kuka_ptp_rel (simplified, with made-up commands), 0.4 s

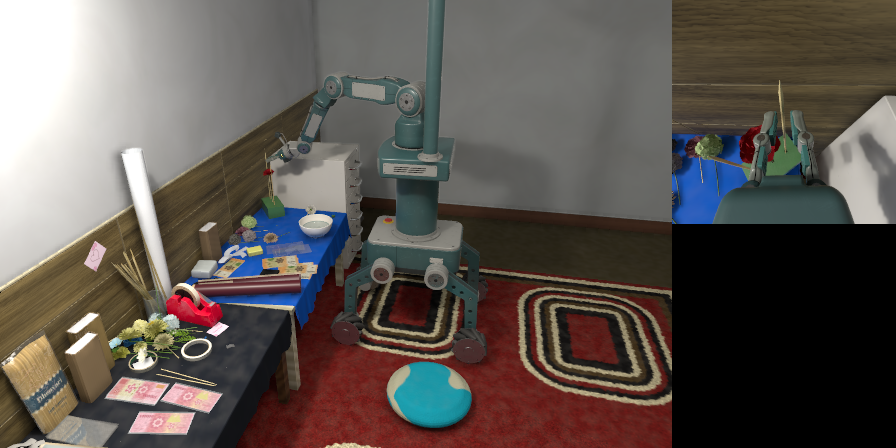R joints 23 81 68 -38 -40 -161, 737 -222 261, 91 3 -40, 4 -100 1, 14. Base. Camera -219 1880 1034, 26 -86 -44, -96 -27 -4

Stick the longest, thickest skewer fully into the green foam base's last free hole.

PTP_REL {A1 1.84, A2 -7.37, A3 13.27, A4 0.56, A5 -3.26, A6 -3.18}
